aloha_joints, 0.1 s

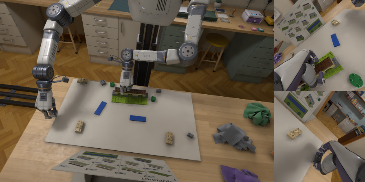R joints 45 54 -65 60 79 -30 -8, 619 -463 62, 0 0 -100, 99 14 0, 26, tips 16 24 124, 24 64 126, 7 66 125, -10 43 56, -22 42 51. L joints 57 -1 -108 91 20 -87 110, 405 -118 60, -1 -1 -100, -100 -6 2, 22, tips 17 -21 106, 17 -72 107, 6 -44 66, -10 -42 59, -22 -39 54. Torso joints 855. Base. Camera 1040 -44 851, -63 1 -78, -9 99 9
[0.987, -0.024, -1.884, 1.583, 0.355, -1.521, 1.927, 0.23, 0.017, -0.021, 0.106, 0.017, -0.072, 0.107, 0.006, -0.044, 0.066, -0.010, -0.042, 0.059, -0.022, -0.039, 0.054, 0.777, 0.948, -1.129, 1.056, 1.375, -0.518, -0.132, 0.27, 0.016, 0.024, 0.124, 0.024, 0.064, 0.126, 0.007, 0.066, 0.125, -0.010, 0.043, 0.056, -0.022, 0.042, 0.051, 0.855, 0.000, 0.000, 0.000]

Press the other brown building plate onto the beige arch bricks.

[0.975, -0.018, -1.852, 1.606, 0.335, -1.558, 1.894, 0.23, 0.017, -0.021, 0.106, 0.017, -0.073, 0.107, 0.006, -0.044, 0.072, -0.010, -0.041, 0.064, -0.021, -0.038, 0.057, 0.778, 0.948, -1.130, 1.056, 1.373, -0.518, -0.131, 0.12, 0.019, 0.054, 0.113, 0.022, 0.048, 0.120, 0.006, 0.053, 0.119, -0.010, 0.042, 0.056, -0.021, 0.041, 0.051, 0.856, 0.000, 0.000, 0.000]
